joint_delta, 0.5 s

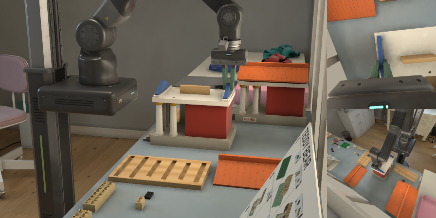R joints 2 43 88 0 49 88, 555 -84 191, 0 0 -100, -100 0 0, 11. Torso joints 541. Base. Camera 757 -1552 521, -27 93 -27, 96 27 -1

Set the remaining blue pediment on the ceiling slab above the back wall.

R500501502500497500512 B500500500
